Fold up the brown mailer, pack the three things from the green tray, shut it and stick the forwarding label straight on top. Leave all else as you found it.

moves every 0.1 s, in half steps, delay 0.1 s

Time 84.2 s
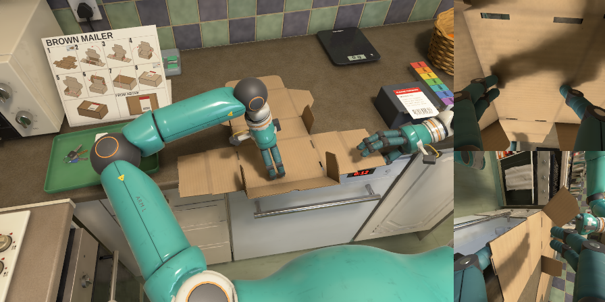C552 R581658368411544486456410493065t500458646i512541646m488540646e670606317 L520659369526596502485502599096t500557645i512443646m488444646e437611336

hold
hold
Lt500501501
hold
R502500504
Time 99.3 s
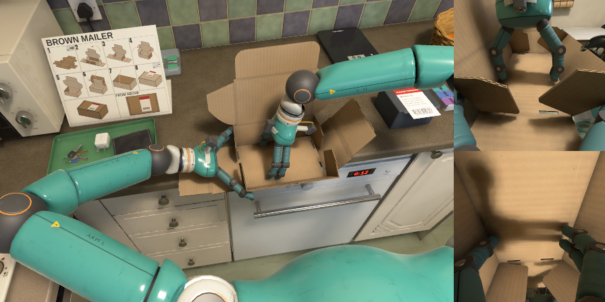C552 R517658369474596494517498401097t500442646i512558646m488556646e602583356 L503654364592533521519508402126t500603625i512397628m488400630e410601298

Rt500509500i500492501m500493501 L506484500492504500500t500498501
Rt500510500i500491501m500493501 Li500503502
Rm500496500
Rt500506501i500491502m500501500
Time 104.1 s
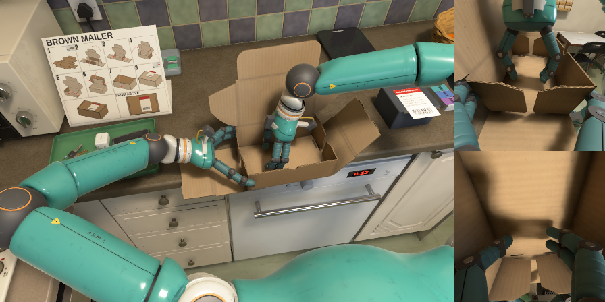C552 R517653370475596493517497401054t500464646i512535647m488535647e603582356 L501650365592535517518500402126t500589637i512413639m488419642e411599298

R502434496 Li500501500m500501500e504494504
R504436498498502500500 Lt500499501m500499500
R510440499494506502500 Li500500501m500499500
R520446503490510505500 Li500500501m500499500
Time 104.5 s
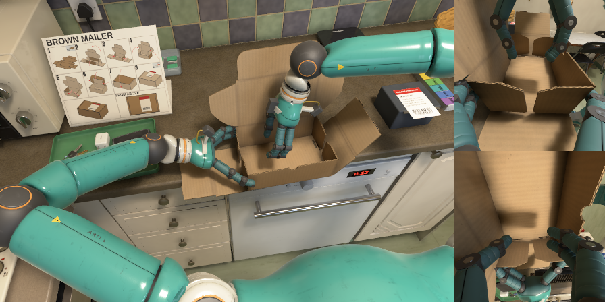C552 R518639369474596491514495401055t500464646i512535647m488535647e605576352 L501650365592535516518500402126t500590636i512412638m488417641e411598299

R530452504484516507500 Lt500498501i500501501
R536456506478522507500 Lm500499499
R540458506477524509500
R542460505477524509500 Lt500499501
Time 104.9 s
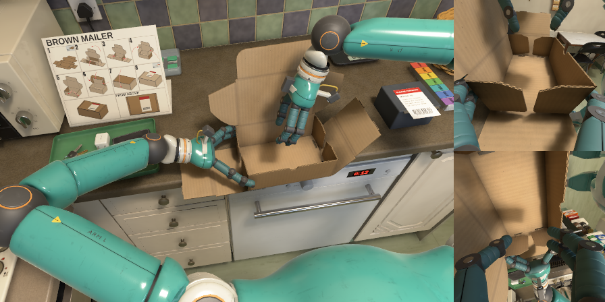C552 R526628370466592482500481402055t500464646i512535647m488535647e614577350 L501650365592535517518500402126t500590636i512411637m488415640e411598299

R545460507475526510500 Li500503502
R545462507475526510500 Lm500499500
R545462507477524511500
R544460505477524511500
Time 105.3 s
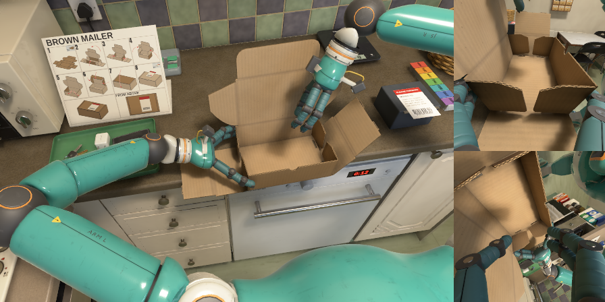C552 R535619371454585474484463409055t500464646i512535647m488535647e626579348 L501650365592535516518500402126t500591636i512410637m488414640e411598299

R542460505475526510500
R544462505475526510500
R547468507477524509500
R547474509477524509500
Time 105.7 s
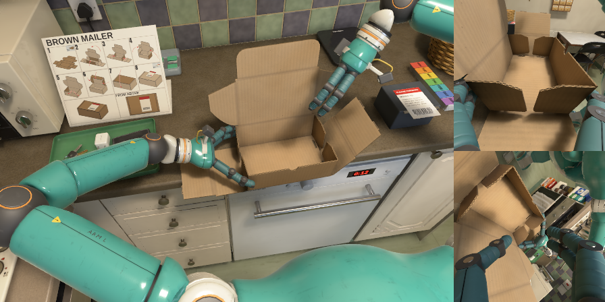C552 R545610372442575469471445422055t500464646i512535647m488535647e636582344 L501650365592535517518500402126t500591636i512410637m488414640e411598299

R549480509475526510500
R553488509475526512500e546516473
R557496511477524511500
R557500511477524509500
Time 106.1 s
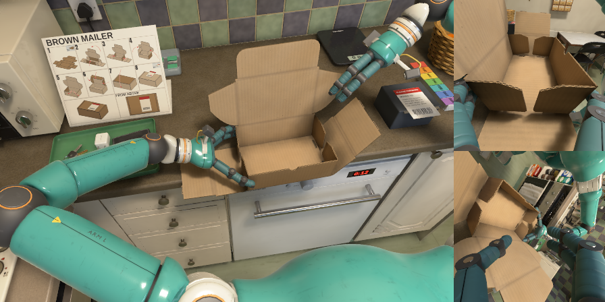C552 R557607374429563468463429441055t500464646i512535647m488535647e646586338 L501650365592535517518500402126t500591636i512410637m488414640e411598299

R557504513477524509500
R559506513477524509500
R559506513475526512500
R559506511475526512500
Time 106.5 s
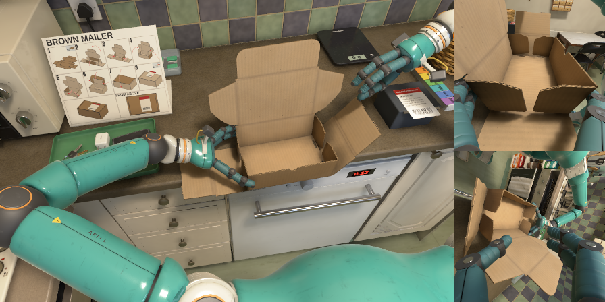C552 R569608377419552472460416463055t500464646i512535647m488535647e656592331 L501650365592535516518500402126t500591636i512410637m488414640e411598299

R559506511477524509500
R555508511479524509500
R549518511479524511500
R541536508483524511500
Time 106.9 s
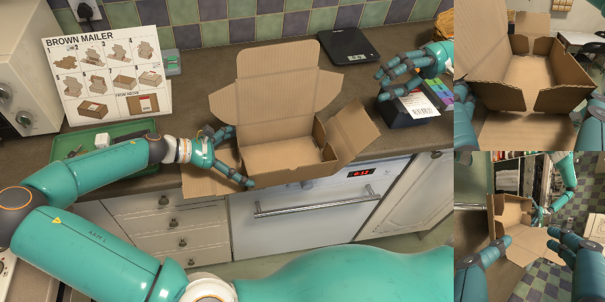C552 R581610380411540481462409486055t500464646i512535647m488535647e664598324 L501650365592535517518500402126t500591636i512410637m488414640e411598299

R526558502489524511500
R514578499493522510500
R504594498497522510500
R500602496501522510500
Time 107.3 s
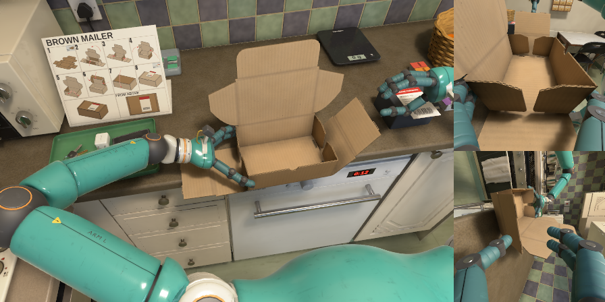C552 R585626380405531494469405498055t500464646i512535647m488535647e670604315 L501650365592535517518500402126t500591636i512410637m488414640e411598299

R498604496501522510500
R498592496498520508500
R500552498
R500514500500504500500
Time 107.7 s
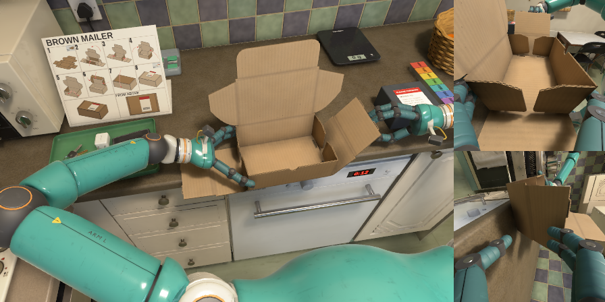C552 R585644380404526507475403502055t500464646i512535647m488535647e672607312 L501650365592535517518500402126t500591636i512410637m488414640e411598299

R500500500
hold
hold
R500500500
R500498500
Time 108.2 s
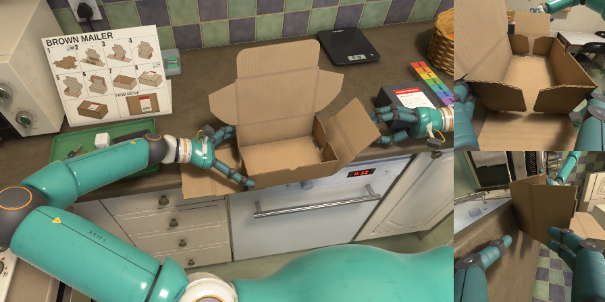C552 R585645380404526508474403502055t500464646i512535647m488535647e672607311 L501650365592535517518500402126t500591636i512410637m488414640e411598299

hold
hold
R467496490500500498500
R433492480500496494500
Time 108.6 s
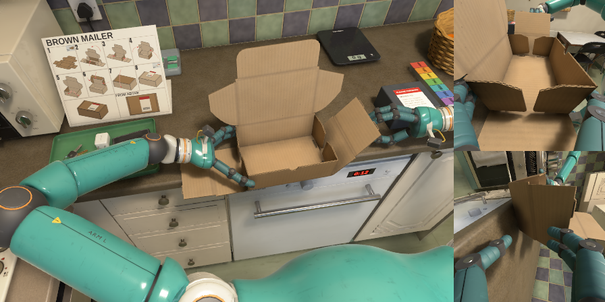C552 R582644379404527508474404502055t500464646i512535647m488535647e672607312 L501650365592535516518500402126t500591636i512410637m488414640e411598299

R421484485499486488500e479482543
R424478495501476484500e464470566
R426478500501472482500
R430486500501474480500
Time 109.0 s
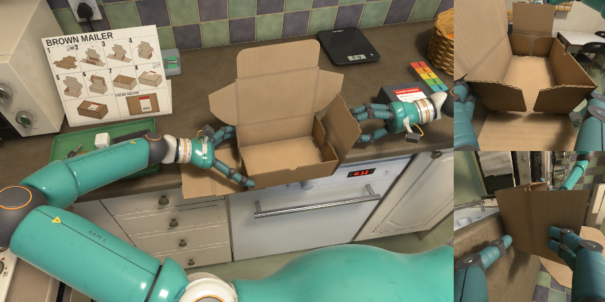C552 R565640377407537493463407497055t500464646i512535647m488535647e665601325 L501650365592535517518500402126t500591636i512410637m488414640e411598299

R436490498503480476500
R446494495504490474500
R462498494506496470500
R476502493506498466500
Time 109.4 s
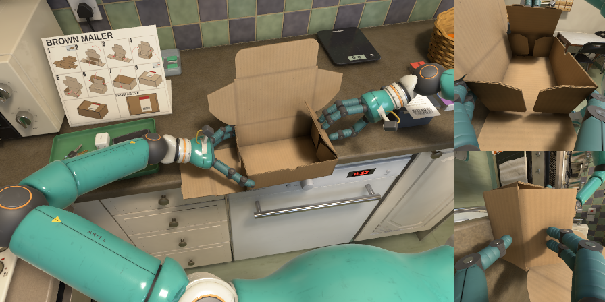C552 R553639376418555485445417490054t500464646i512535647m488535646e655594334 L501650365592535517518500402126t500591636i512410637m488414640e411598299

R482504495506500466500i500502500
R484506495506500466500i500501500m500502500
R488508497506500464500e461468516
R490510497506500464500e461476518
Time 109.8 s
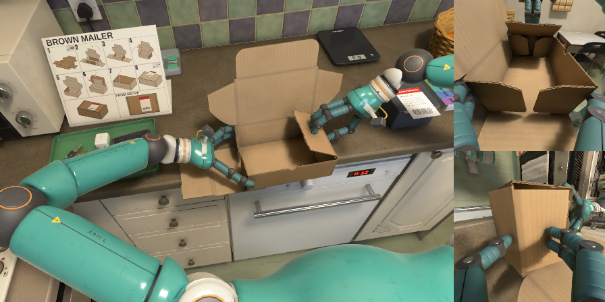C552 R550640375436576488425435487055t500464646i512536647m488535646e647586337 L501650365592534517518500402126t500591636i512410637m488414640e411598299

R490512499506500466500e457476521
R490512499506498466500e453476521
R490516499506500464500m500501501e447472519
R492518498506500466500e445470515
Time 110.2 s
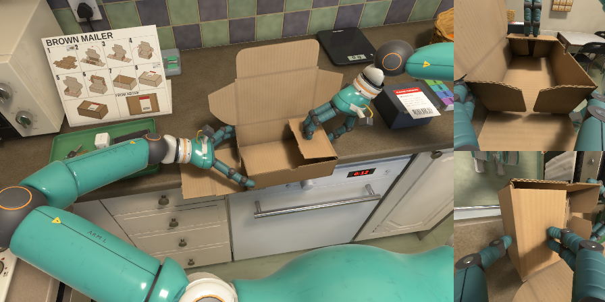C552 R549643375458590492411457484056t500464646i512536647m488537646e637580342 L501650365592535517518500402126t500591636i512410637m488414640e411598299

R494510498505500480500i500499500
Rm500499500
R502504500
hold
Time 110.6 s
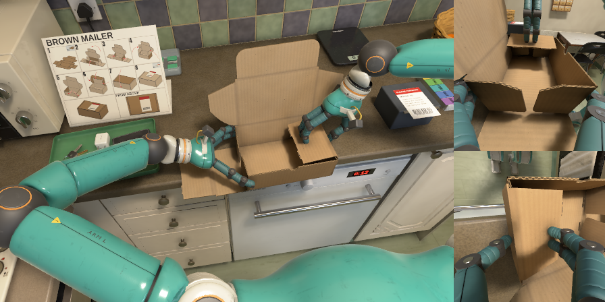C552 R548644375466594494408465484056t500464646i512536646m488537647e632577343 L501650365592535517518500402126t500591636i512410637m488414640e411598299

hold
R502504500500500498500t500501500
R504510500502500492500t500505500i500500501
R504518500501500488500e485500509
